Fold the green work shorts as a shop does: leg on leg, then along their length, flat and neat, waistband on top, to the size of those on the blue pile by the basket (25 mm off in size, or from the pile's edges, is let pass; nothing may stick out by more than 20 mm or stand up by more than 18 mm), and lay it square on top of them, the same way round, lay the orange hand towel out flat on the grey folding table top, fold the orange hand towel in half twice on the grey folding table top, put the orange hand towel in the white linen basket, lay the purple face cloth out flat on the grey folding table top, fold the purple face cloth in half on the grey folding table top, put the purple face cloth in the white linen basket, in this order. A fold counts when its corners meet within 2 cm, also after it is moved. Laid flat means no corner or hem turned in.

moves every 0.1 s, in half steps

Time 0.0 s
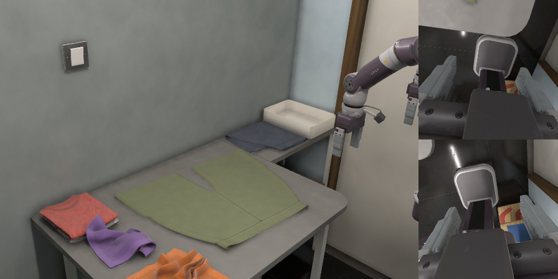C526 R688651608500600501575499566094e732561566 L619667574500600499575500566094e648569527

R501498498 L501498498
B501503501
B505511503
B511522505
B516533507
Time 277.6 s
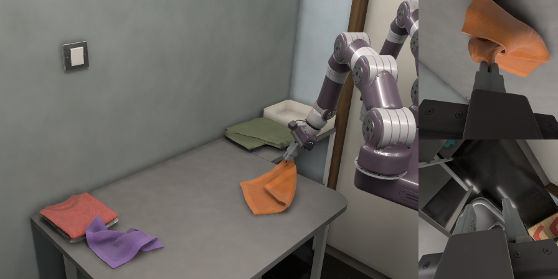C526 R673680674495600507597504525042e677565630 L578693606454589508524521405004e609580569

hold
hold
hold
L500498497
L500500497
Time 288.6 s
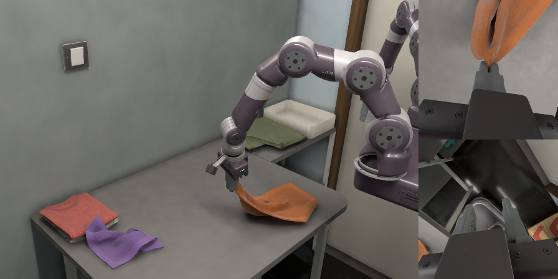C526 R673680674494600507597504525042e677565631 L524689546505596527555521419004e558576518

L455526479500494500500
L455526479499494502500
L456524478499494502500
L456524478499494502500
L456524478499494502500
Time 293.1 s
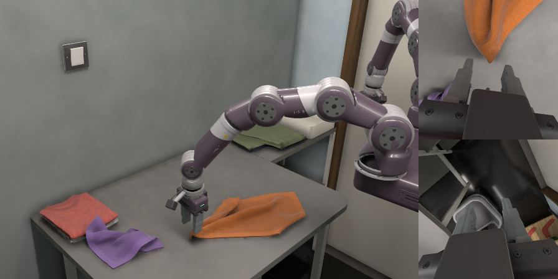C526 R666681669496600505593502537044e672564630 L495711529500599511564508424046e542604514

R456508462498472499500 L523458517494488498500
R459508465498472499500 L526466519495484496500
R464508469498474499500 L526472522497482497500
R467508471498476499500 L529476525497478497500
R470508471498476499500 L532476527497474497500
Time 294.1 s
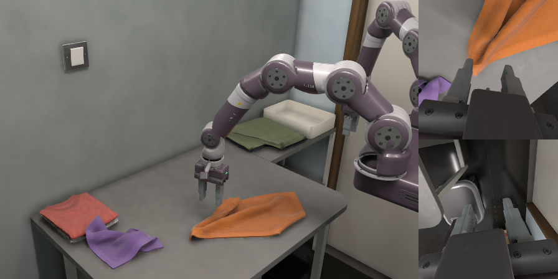C526 R648686653499600501567500574045e658565626 L510698544500600504591502459046e552587525

R476506476498478499500 L537484537497464497500
R474506478500478500500 L537488537498464499500
R473506476499480502500 L535490536498462499500
R473506474499480502500 L535492536498462499500
R473508474500478500500 L535492536498464499500
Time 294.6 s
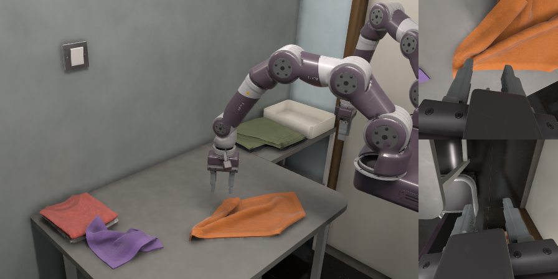C526 R640688647500600500551500586045e652566624 L519695554500600501600500493046e557583533

R470508474500478500500 L534494534498466499500
R470506471500478500500 L532496536498468499500
R468506470500478500500 L531498535500468500500
R467506471500478500500 L531498535500468500500
R465508470499478502500 L531498535500468500500
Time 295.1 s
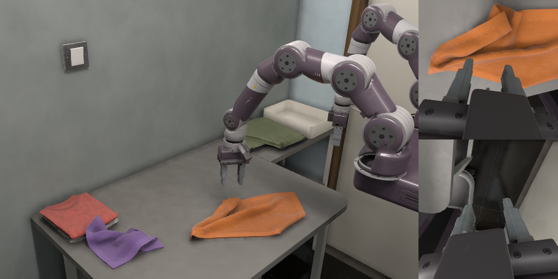C526 R631690640500600501532499595045e644567620 L527694564500600499597501523046e562582539

R464508469499478502500 L529498533500470500500
R464508469500476500500 L528498535500470500500
R462506467500476500500 L530498536501468498500
R461506466500478500500 L530500536501468498500
R459508468499478502500 L528498538501468498500
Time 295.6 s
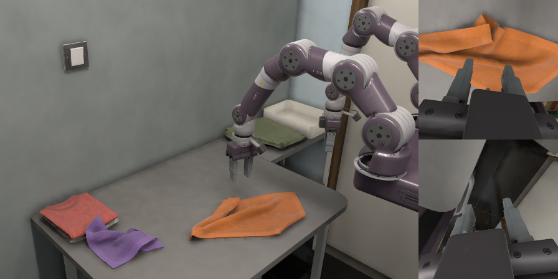C526 R621693631501600500511499599045e636569615 L535695574500600499586501551046e567582545

R459508468499478502500 L528498538502470501500
R461508466499478502500 L528498538502470501500
R459508465500478500500 L528498538501468498500
R458508466500478500500 L527498536501468498500
R461506469499480502500 L524500534503472500500
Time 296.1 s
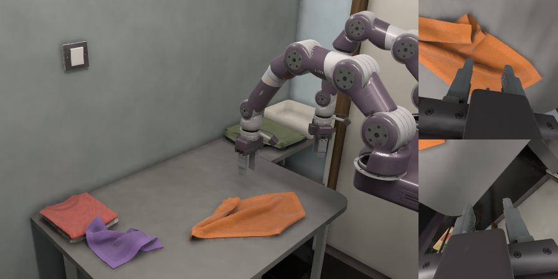C526 R609696622501600500490500600045e627572609 L542694585500600499568501574046e571583551

R464506471500482503500 L521498531503476500500
R473506476500484503500 L517496526502480501500
R480502483499490502500 L514498517500486500500
R489500491500496500500
R498498496500498500500 L503498500501498498500
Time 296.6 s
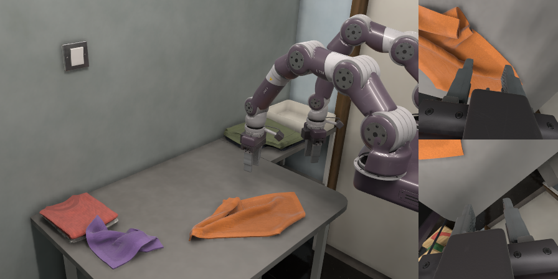C526 R602697617500600500479500598045e623574604 L545695591500600499555501583046e574585555

L501498498
hold
hold
hold
R503500500
R503500503
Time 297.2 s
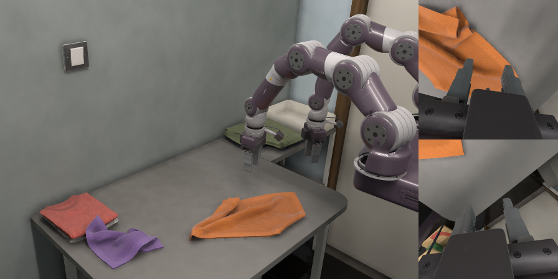C526 R603697617500600500478500598045e623574605 L545694591500600500555500583046e574584554

hold
R501498498
hold
hold
B500504499
B501515497
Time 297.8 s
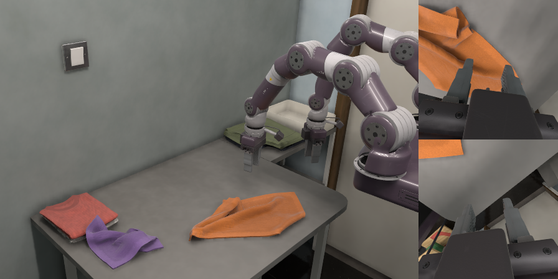C526 R603697617500600500478500598045e623574604 L545694591500600500555500583046e574584554

B502531494
B503545492
B503553491
B503554490
B503550491
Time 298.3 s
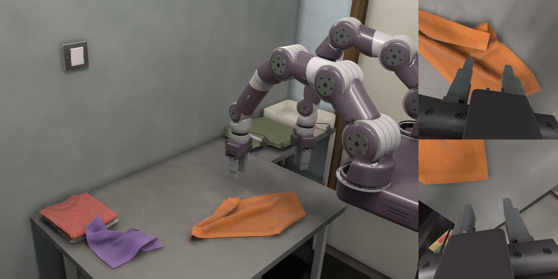C526 R588697602500600500481500598045e609574589 L530695576501600500558499582046e558585540

B502540493
B501524496
B501509498
hold
hold
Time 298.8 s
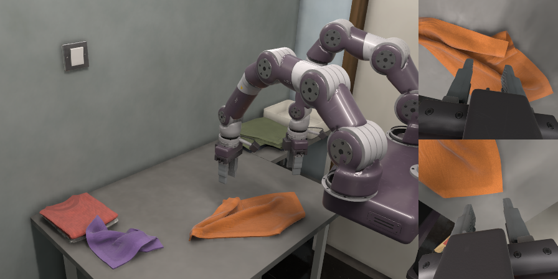C526 R582697595500600500483500599045e602574582 L523694571500600500559500581046e551584533

hold
hold
hold
hold
hold
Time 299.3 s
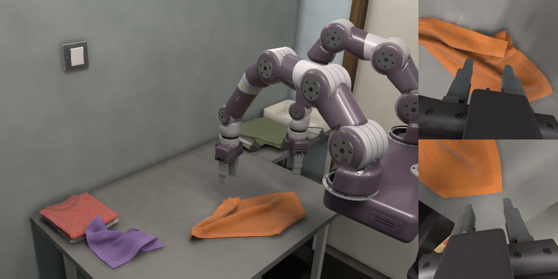C526 R582697595500600500483500598045e602574582 L523695571500600500559500581046e550584533

R503508500 L502508501
R504518498500502500500 L500520503
R506530500 L500532503
R504538501502504501500 L499542504
R506546500 L499550504
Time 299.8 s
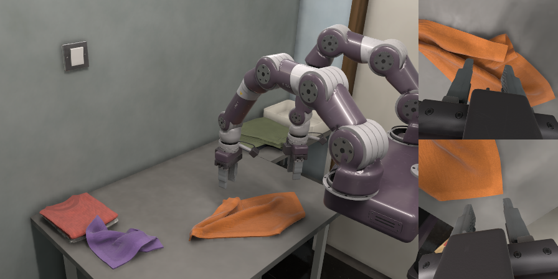C526 R583703595500600500484500599045e600579583 L523701572501600500559500581046e549590535

R506552500500502500500 L499554504
R503554500500502500500 L500556503
R503552500 L502556501
R503548497 L501552498
R503542497 L501546498
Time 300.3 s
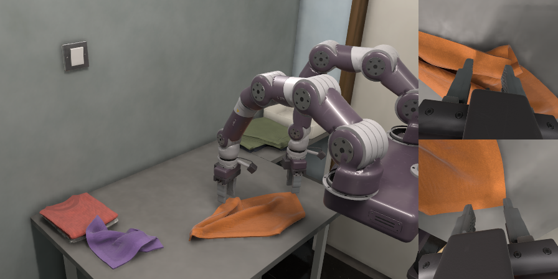C526 R583718595500600500486500599045e596592586 L523717573501600500559500581046e547604538

R503532497 L501536498
R501522498 L501524498
R501512498 L501512498
hold
hold
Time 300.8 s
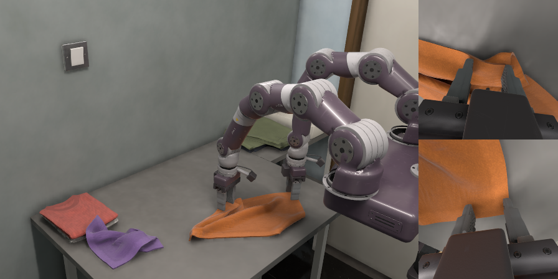C526 R583724595500600500486500599045e595598587 L523723573500600500559500581046e547609539

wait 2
R500500500 L501500498
R500502500 L501502498
R501502498 L500504500
R501502498
R501502498 L501502498
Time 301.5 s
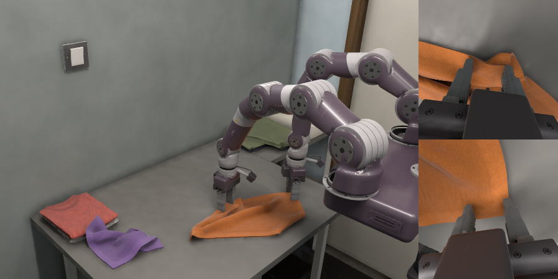C526 R583724595500600500486500599045e595599587 L523724573500600500559500581046e547610539

R501502498 L503502497
R501504498
R501504498500500500496 L501502498499500502495
R501502498
R501502498
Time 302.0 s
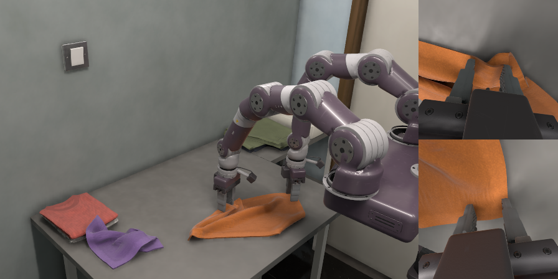C526 R583725595500600500486500599041e595600587 L523724573500600499559501581041e547611539

L501502498
R501502498500500500494 L501502498502500501495
hold
L501502498500500500500
hold
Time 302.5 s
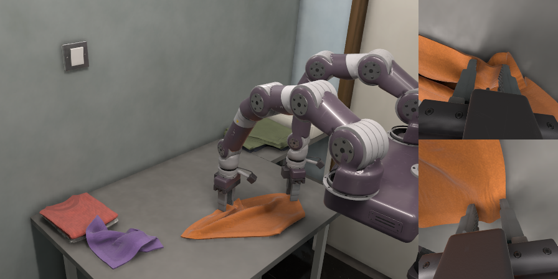C526 R583726595500600500486500599035e595600587 L523725573499600500559500581036e547611539

R501502498500500500496 L500502497500500500495
hold
hold
L501502498
R501502498500500500495 L501502498500500500496
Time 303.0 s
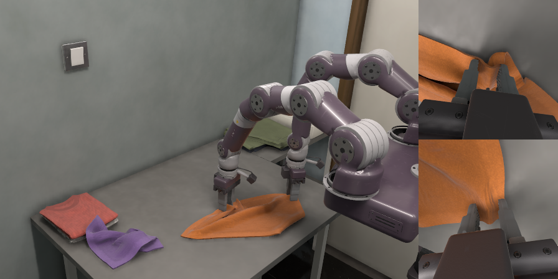C526 R583726595500600500486500599027e595600587 L523725573500600500559500581028e547611539

hold
hold
hold
R501502498500500500495 L501502498500500500494
hold
L501504498
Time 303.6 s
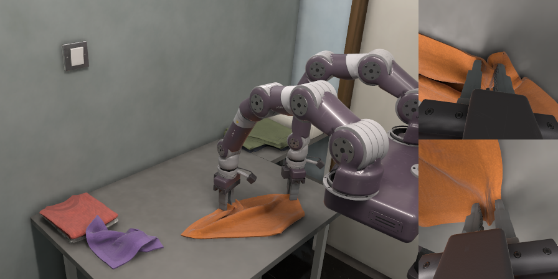C526 R583726595500600500486500599022e595600587 L523725573500600500559500581022e547611539

hold
R500504500500500500496 L501502498500500500495
hold
R501502498
hold
R500502500500500500495 L503502497500500500494
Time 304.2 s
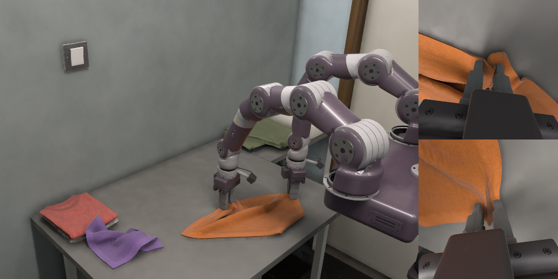C526 R583726595500600500486500599018e595600587 L523725573500600500559500581019e547611539

hold
hold
R501502498
R501502498502500501496 L503504497500500500494
hold
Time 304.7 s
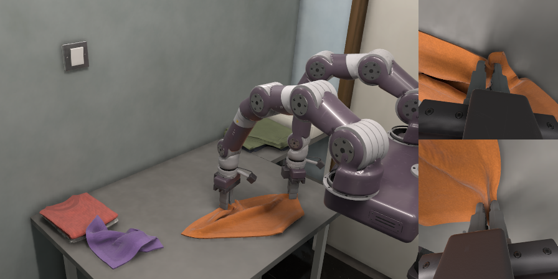C526 R583726595500600500486500599009e595600587 L523724573499600500559500581012e547611539

L503504497
hold
R501502498500500500497 L503502497498500499494
hold
hold
hold
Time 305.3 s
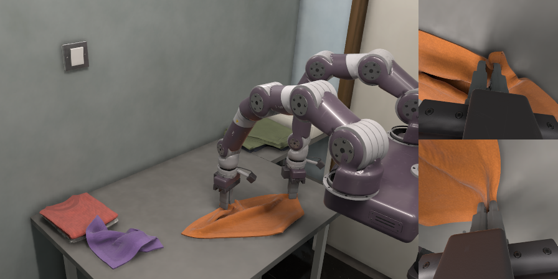C526 R583726595500600500486500599005e595600587 L523724573500600500559500581010e547611539

L503504497500500500495
R500502500500500500490
hold
hold
L501502498
hold
L503504497
L503504497
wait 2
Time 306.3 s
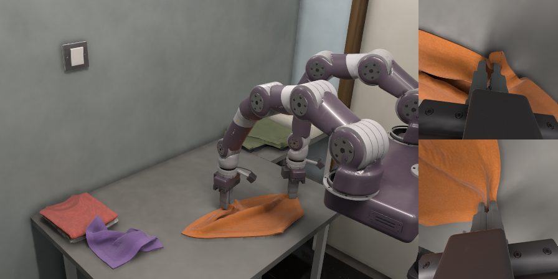C526 R583726595500600500486500599004e595600587 L523724573500600500559500581009e547611539

R503494500 L503494497
R503482500 L503482497500498500500
R503468500 L504470495500494500500
R504456498498498499500 L502458494500490500500
R504448498498496499500 L504448493500488500500
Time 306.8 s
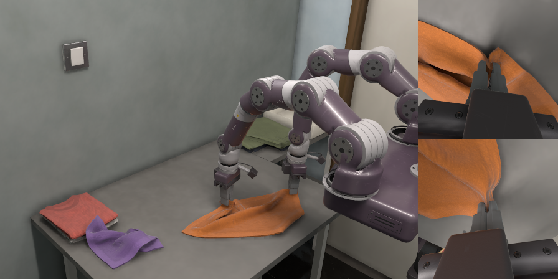C526 R584720595500600500485500599004e596594587 L523718572500600500555500583009e547605538

R506446500500494500500 L505444491500486500500
R506446500500492500500 L506446490500482500500
R508446499498490499500 L508448488498476499500
R508448499498488499500 L510450482498472499500
R510448501500486500500 L511450481500468500500
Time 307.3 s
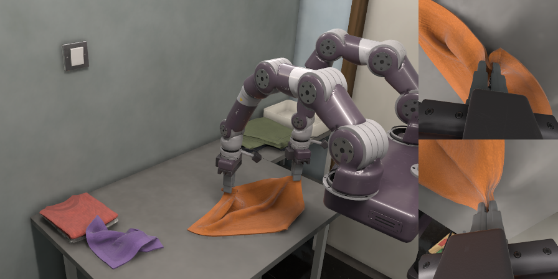C526 R585705596500600499478501598004e601581585 L525705569500600500539500592008e549591535

R510450501500484500500 L514450478500466500500
R511450499500482500500 L515450476498464499500
R513450498501482498500 L517452475498462499500
R514450499501482498500 L518452473500462500500
R513450498498482499500 L518452473500462500500
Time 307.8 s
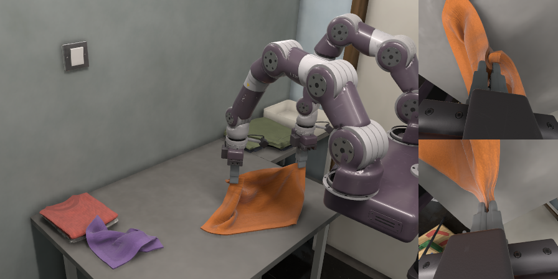C526 R588692596500600500463500593004e607569581 L529692563500600501507499600008e553578529

R511450499500482500500 L518452473498462499500
R511450499500484500500 L517452475498464499500
R511452499500484500500 L517452475498466499500
R510452498500484500500 L518452473500466500500
R511450496498486499500 L518452473500466500500
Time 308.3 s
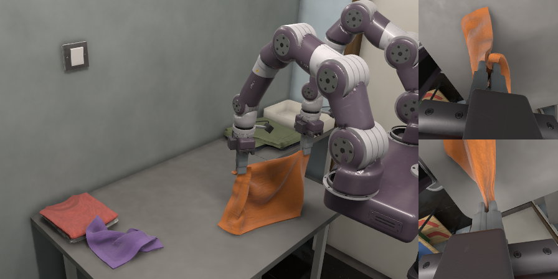C526 R591679596500600500450500586004e615558577 L533679557500600501475499597008e558566522

R514450496498486499500 L519452472498468499500
R514452496500484500500 L519452472498468499500
R511452496500484500500 L519452472500466500500
R511452496500486500500 L518454470500466500500
R511456496500488500500 L518456470498470499500
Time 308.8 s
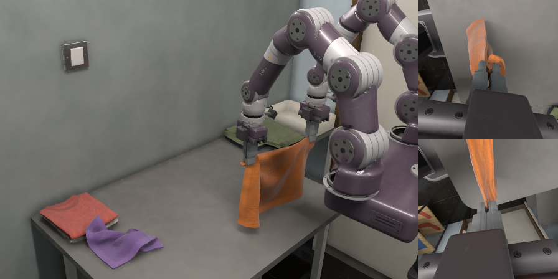C526 R594665595500600500439500579004e624550571 L538666550500600501447499585008e565555513

R511462496498488499500 L517462475498474499500
R510470498500490497500 L513470479498478499500
R507478498501494498500 L509480484497484500500
R504488498500496500500 L505488491499492502500
hold
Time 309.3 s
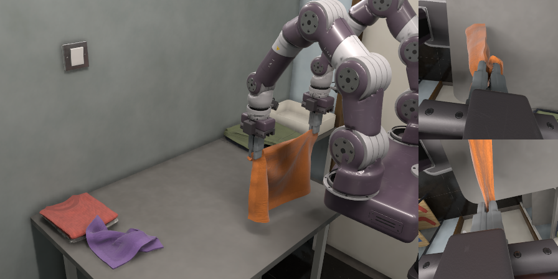C526 R596658595500600500434500575004e628546568 L541659545500600500434500575008e569550507

hold
L498500499
hold
hold
hold
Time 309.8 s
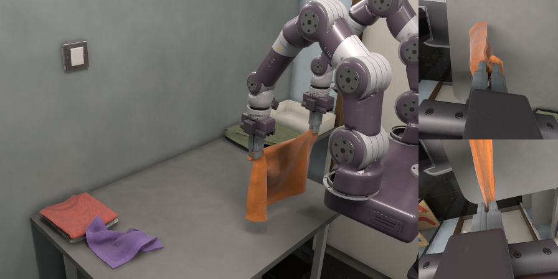C526 R596658595500600500434500575004e628546568 L541659545500600500434500575008e569550507

hold
hold
hold
hold
hold
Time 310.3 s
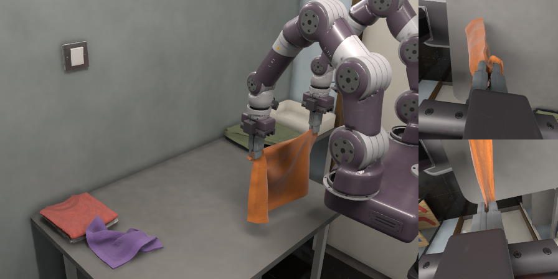C526 R596658595500600500434500575004e628546568 L541659545500600500434500575008e569550507

hold
hold
hold
hold
hold
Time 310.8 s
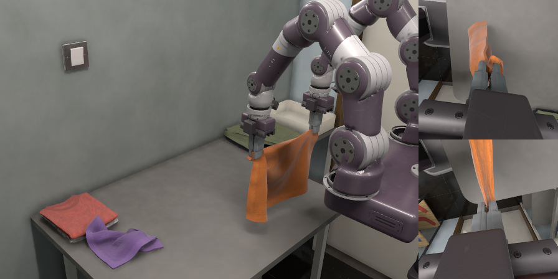C526 R596658595500600500434500575004e628546568 L541659545500600500434500575008e569550507

hold
hold
hold
hold
hold
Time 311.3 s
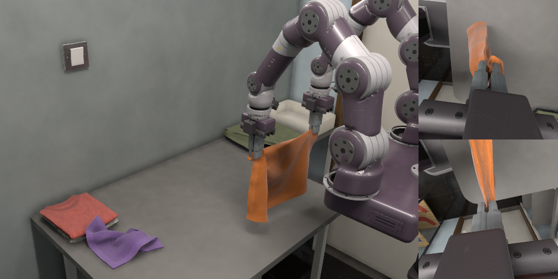C526 R596658595500600500434500575004e628546568 L541659545500600500434500575008e569550507

hold
hold
hold
hold
hold
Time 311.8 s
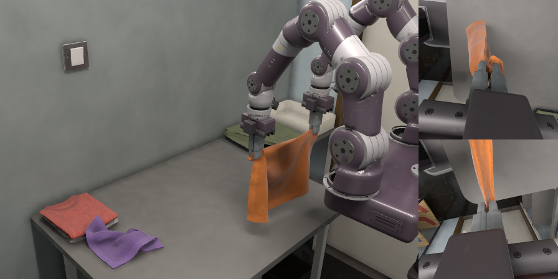C526 R596658595500600500434500575004e628546568 L541659545500600500434500575008e569550507

hold
hold
hold
hold
hold
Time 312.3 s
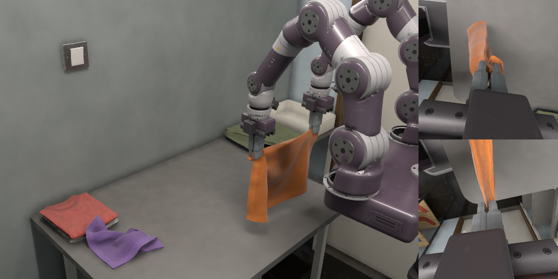C526 R596658595500600500434500575004e628546568 L541659545500600500434500575008e569550507

hold
hold
hold
hold
hold
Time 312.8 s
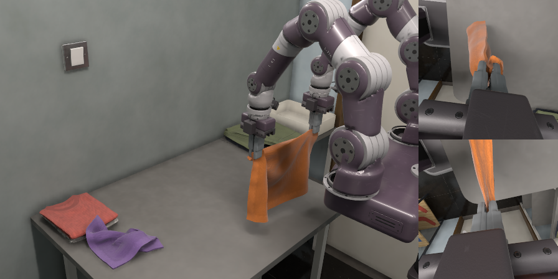C526 R596658595500600500434500575004e628546568 L541659545500600500434500575008e569550507

hold
hold
hold
hold
hold
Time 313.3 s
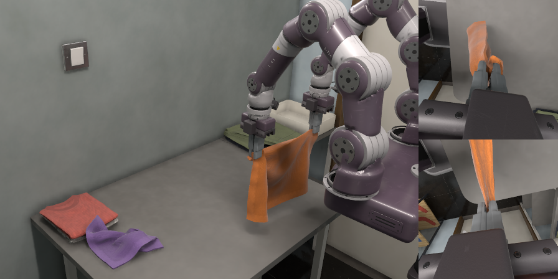C526 R596658595500600500434500575004e628546568 L541659545500600500434500575008e569550507

hold
hold
R504500501 L495500496
R506500502 L492500493
R507500504 L491500492
R509500505 L491498489
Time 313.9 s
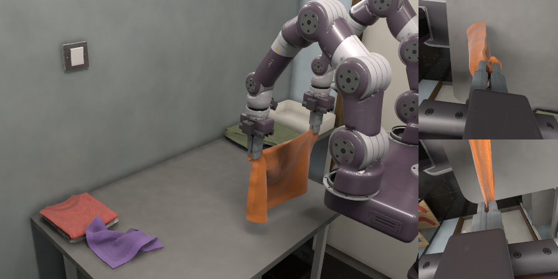C526 R596658595500600499434500575004e629546568 L540659544501600501434500575008e568550507

R509500505 L491498489
R510500504 L488500490
R500498497 L503500500499500502500
hold
R503500500
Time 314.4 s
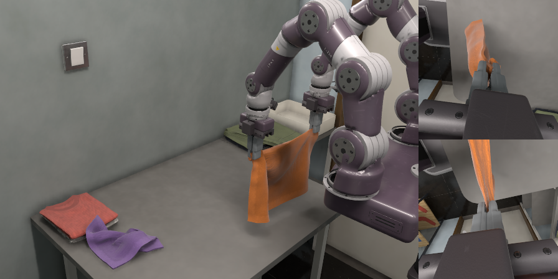C526 R596658595500600499434500575004e629546568 L540659544501600501433500575008e568550506

hold
hold
hold
hold
hold
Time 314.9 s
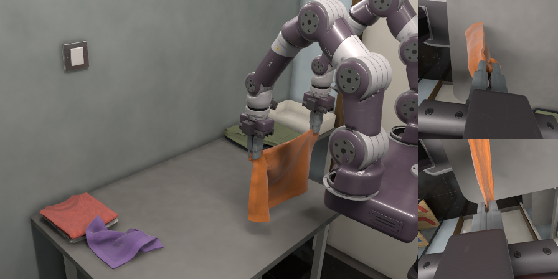C526 R596658595500600499434500575004e629546568 L540659544501600501433500575008e568550506

hold
hold
hold
hold
hold
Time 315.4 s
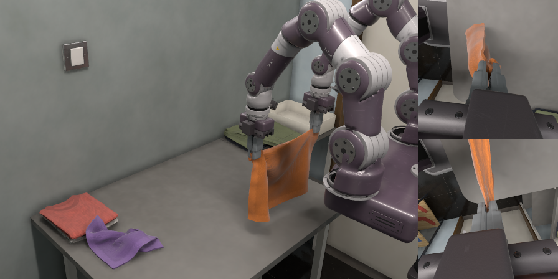C526 R596658595500600499434500575004e629546568 L540659544501600501433500575008e568550506

hold
hold
hold
hold
hold
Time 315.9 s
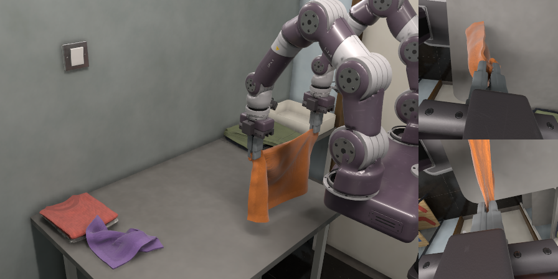C526 R596658595500600499434500575004e629546568 L540659544501600501433500575008e568550506

hold
L497500497499500502509
L494500498
L494500495497500503509
L494500495
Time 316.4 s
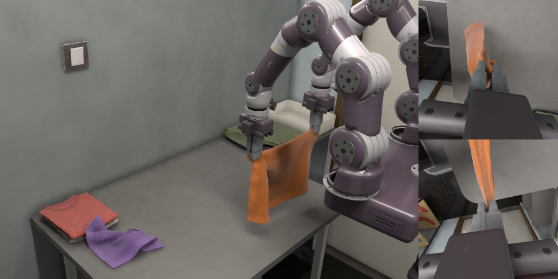C526 R596658595500600499434500575004e629546568 L540659544500600500433500574011e568550507

L494500495
L492500493
hold
L494500495
L494498495
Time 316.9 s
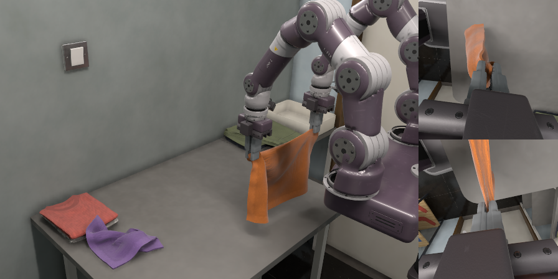C526 R596658595500600499434500575004e629546568 L539659543500600500433500574011e568550506

L492498493
L492500493
L494500495
L495500496499500502500
L495498496
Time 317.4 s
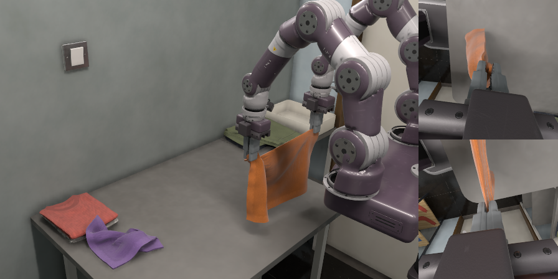C526 R597658595500600500434500575004e629546568 L537660542500600500433500574010e567550506

L495498493
L495498493
L497498495
L497498497
L495498496
